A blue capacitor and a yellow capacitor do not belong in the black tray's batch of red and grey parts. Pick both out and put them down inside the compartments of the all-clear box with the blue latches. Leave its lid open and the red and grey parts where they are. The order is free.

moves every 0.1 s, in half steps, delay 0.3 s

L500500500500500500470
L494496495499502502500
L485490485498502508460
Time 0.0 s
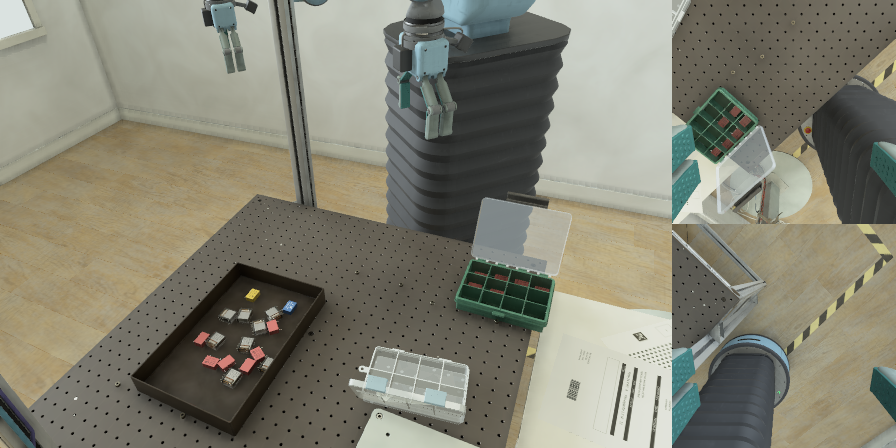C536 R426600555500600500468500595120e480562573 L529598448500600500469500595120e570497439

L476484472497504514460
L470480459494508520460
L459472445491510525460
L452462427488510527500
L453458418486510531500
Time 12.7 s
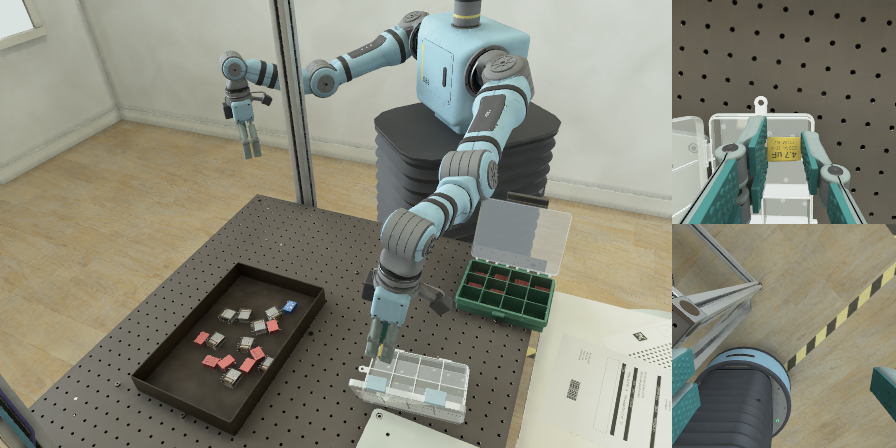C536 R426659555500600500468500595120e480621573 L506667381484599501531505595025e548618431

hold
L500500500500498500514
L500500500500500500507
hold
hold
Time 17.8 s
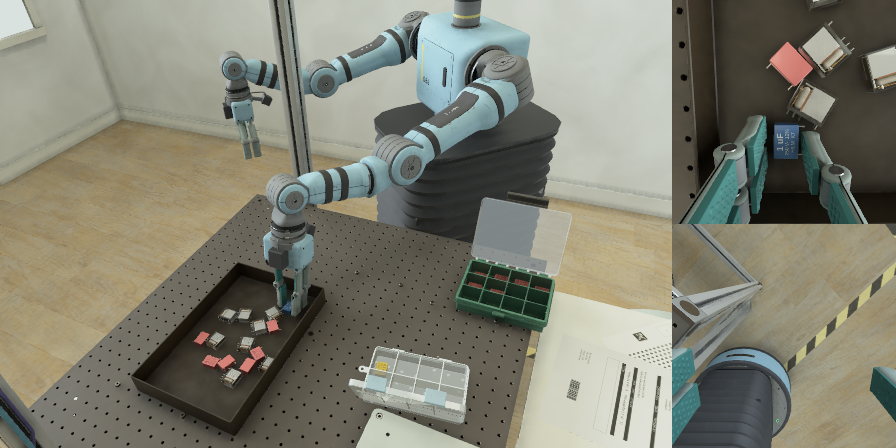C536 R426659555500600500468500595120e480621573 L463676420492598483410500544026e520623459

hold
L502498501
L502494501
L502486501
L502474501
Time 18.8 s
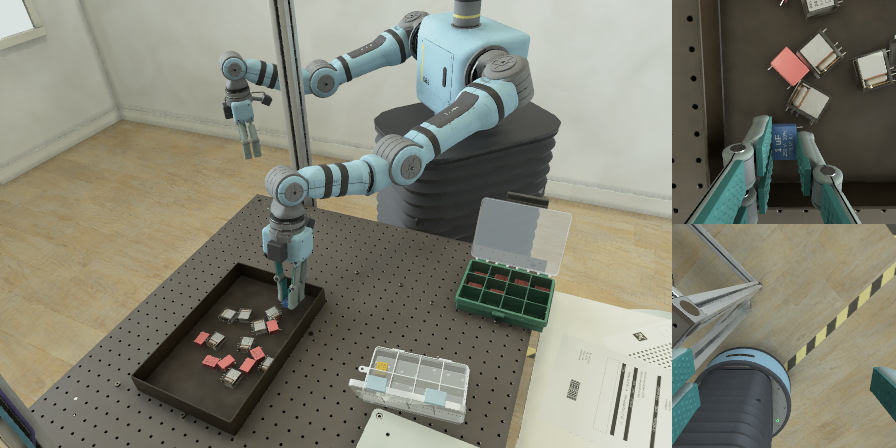C536 R426659555500600500468500595120e480621573 L463670420491598483410500545018e520622459

L502488501
hold
L500498500
hold
L503498499
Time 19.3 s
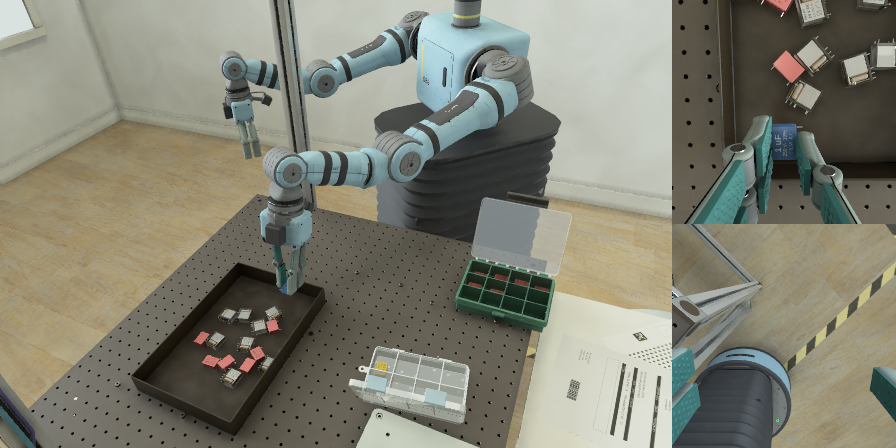C536 R426659555500600500468500595120e480621573 L463663421492598483410500544018e519620459

L512498490
L525496479503498499500
L539494469
L554494458504496497500
L566494447506494497500
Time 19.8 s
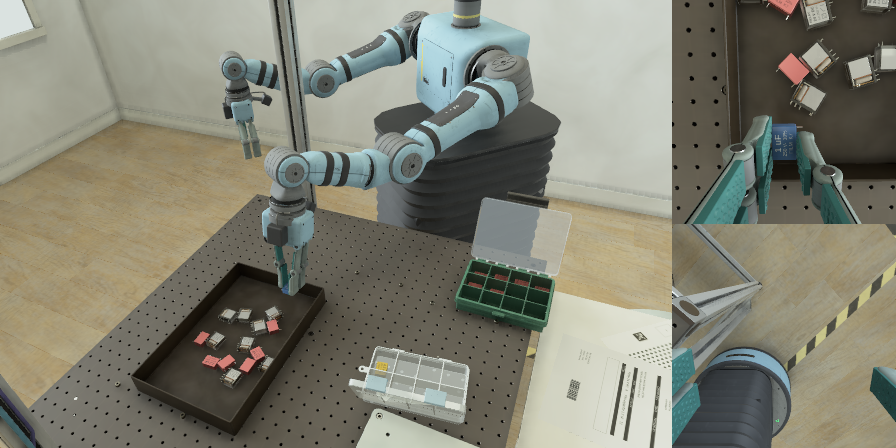C536 R426659555500600500468500595120e480621573 L465662419492598483410500544018e520621458

L578496437507494495500
L585496434505494494500
L585498434505494494500
L587500433507494495500
L589500434505494494500
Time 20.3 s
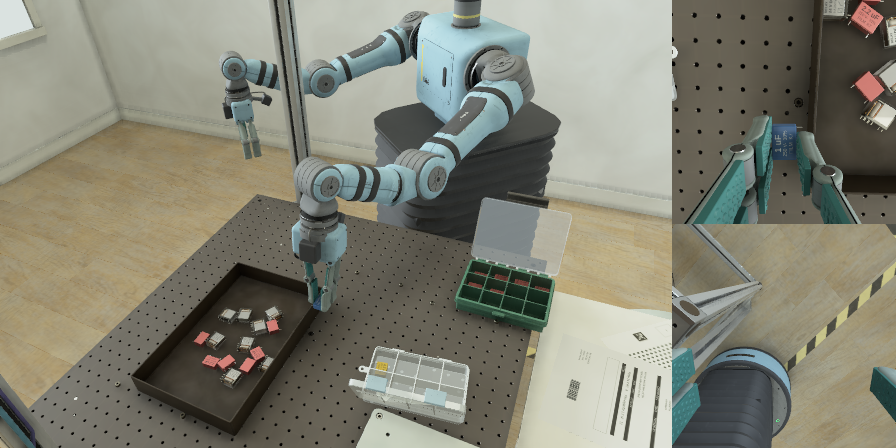C536 R426659555500600500468500595120e480621573 L484661403495599488408500540018e532625445

L589498438503494495500
L590496441503494495500
L585496445504494497500
L577496452502494496500
L563496461500496496500
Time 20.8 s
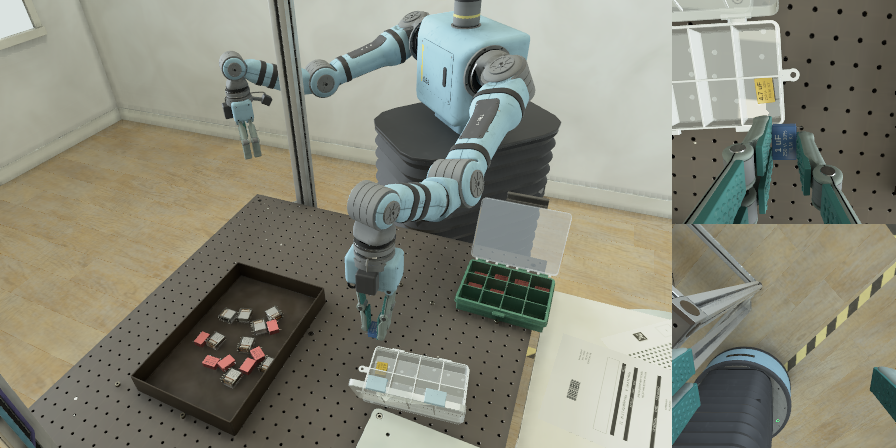C536 R426659555500600500468500595120e480621573 L508661386499600493406502535018e546622433

L550498470502496496500
L535498480
L522498489
L510498494
hold
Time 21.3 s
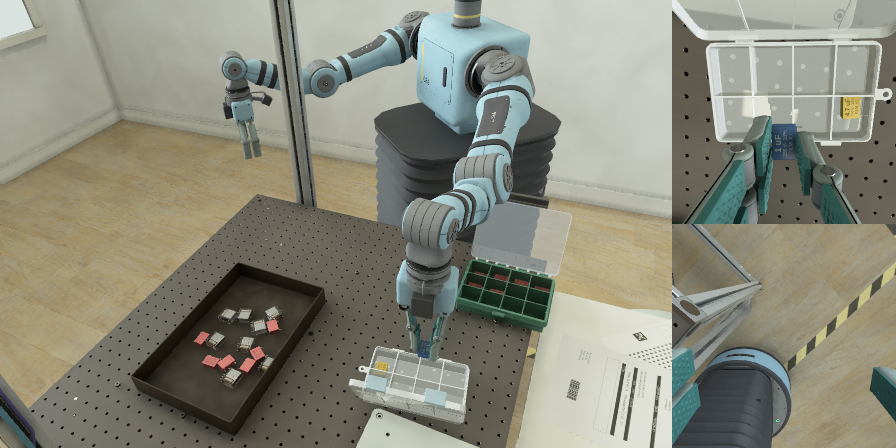C536 R426659555500600500468500595120e480621573 L524660376501600496405502531018e554617428

hold
hold
L499512502
L499524502
L500532500
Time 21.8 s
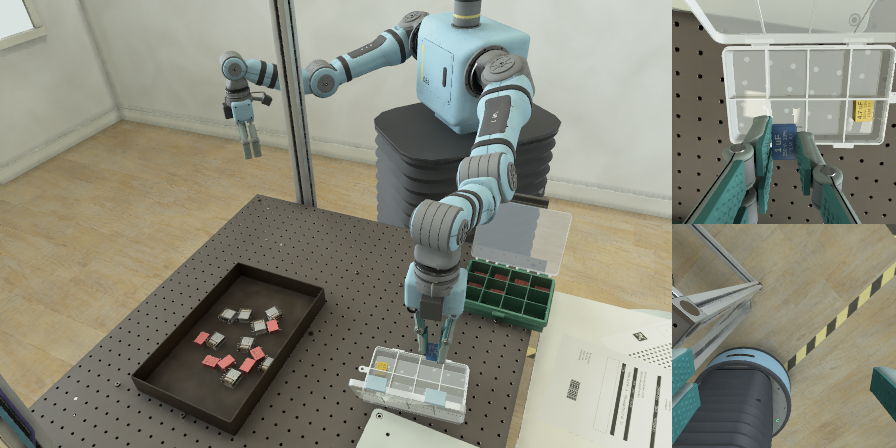C536 R426659555500600500468500595120e480621573 L526660375501600495405503531018e555617428

L500534500
L500530500
L500524500
L498516499
L499508502
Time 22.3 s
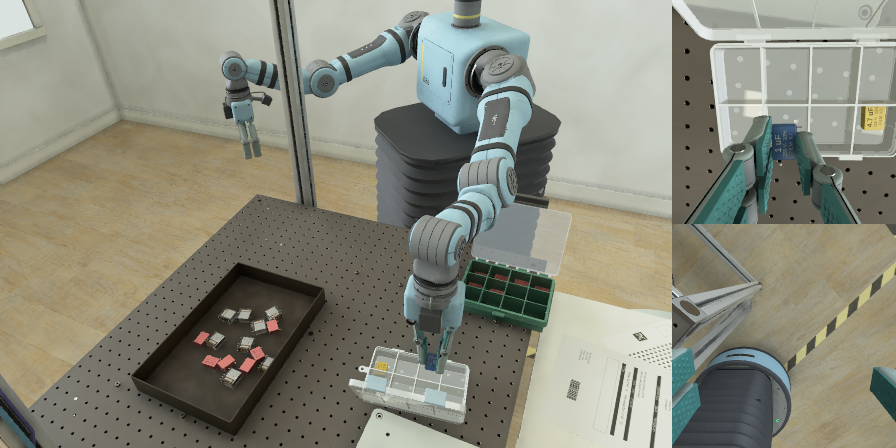C536 R426659555500600500468500595120e480621573 L526668375502600496405503531018e556621429

hold
L500500500500500500515
L500500500500500500506
hold
hold
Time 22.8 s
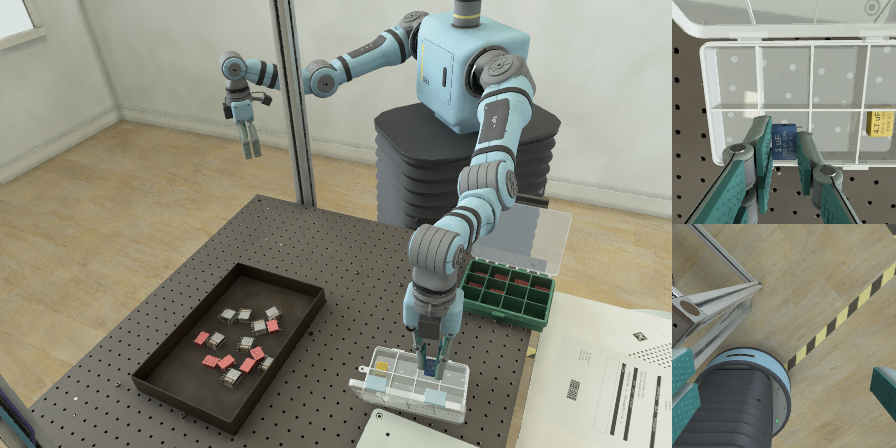C536 R426659555500600500468500595120e480621573 L525670375502600495405503531019e556622429

hold
hold
L500488500
L500476500500498500508
L502460501
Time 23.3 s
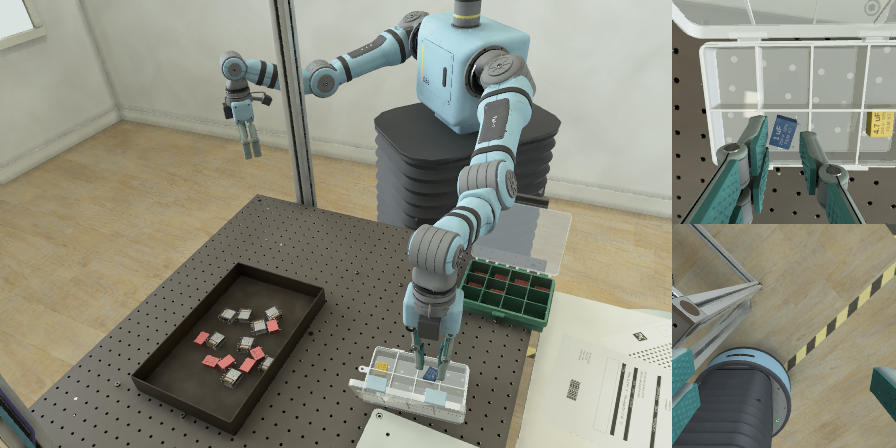C536 R426659555500600500468500595120e480621573 L525670375502600495405503531024e556622429

L502448501500500500525
L502440501
L501438503
L499448502
L499464502
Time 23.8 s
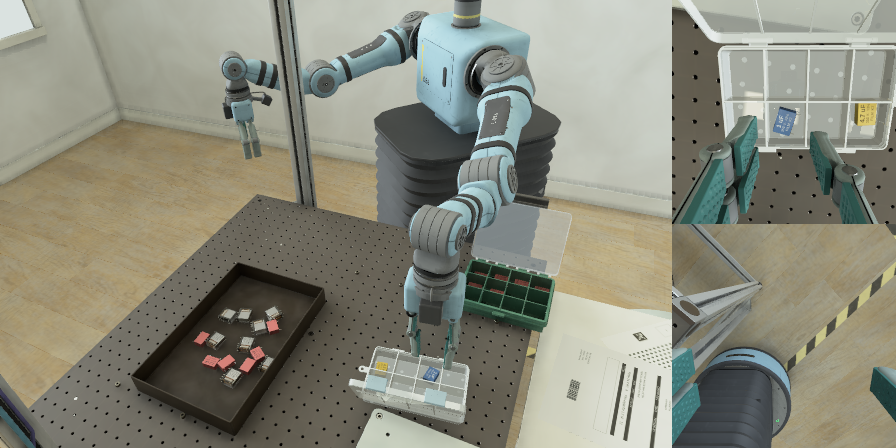C536 R426659555500600500468500595120e480621573 L526659375501600495405503531050e555617428

L499480502
hold
L500500500
hold
hold
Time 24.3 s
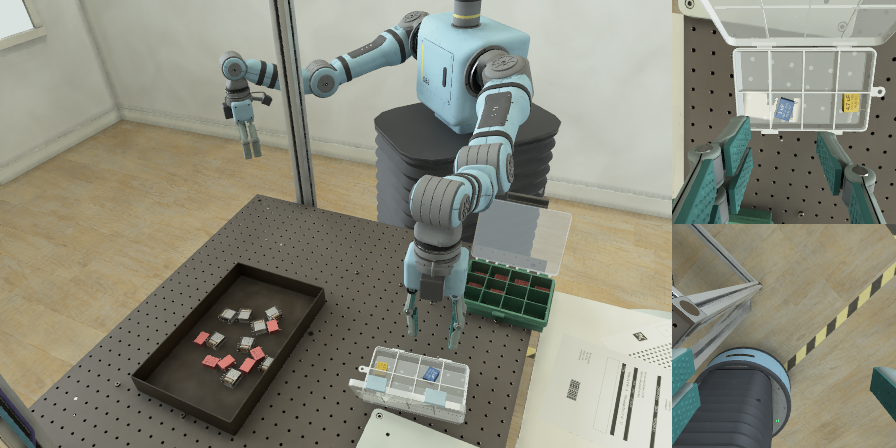C536 R426659555500600500468500595120e480621573 L525650375501600495405503531050e553612428

hold
hold
hold
hold
hold
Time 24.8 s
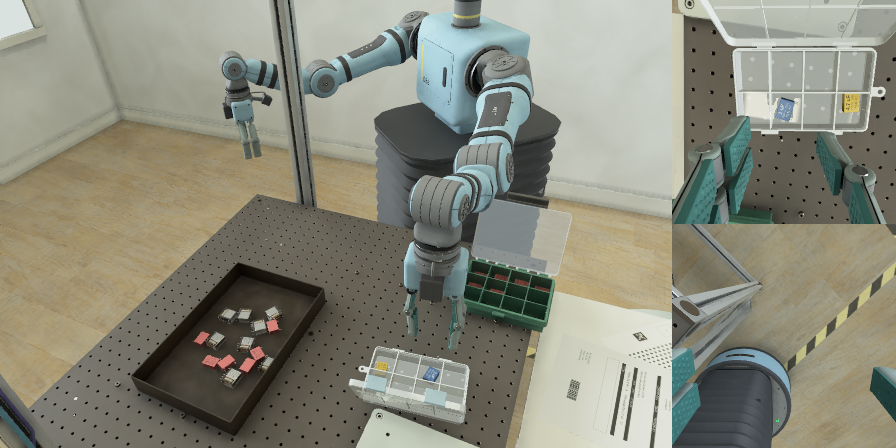C536 R426659555500600500468500595120e480621573 L525650375502600495405503531050e553612428

hold
hold
hold
hold
hold
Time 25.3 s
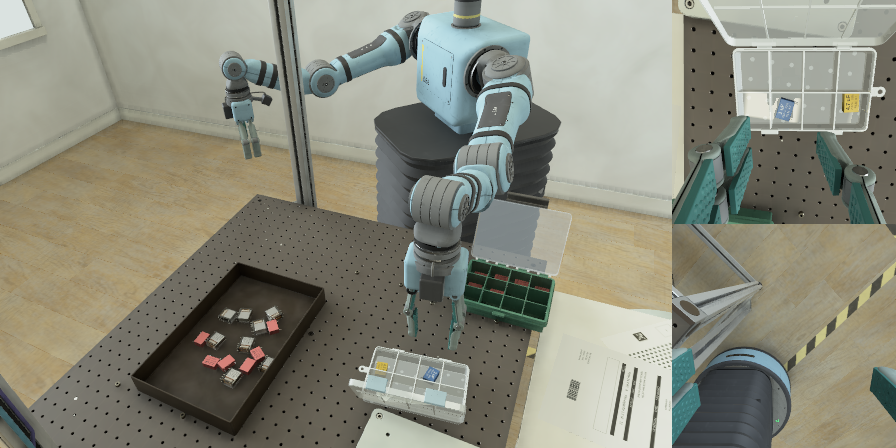C536 R426659555500600500468500595120e480621573 L525650375502600495405503531050e553612428

done
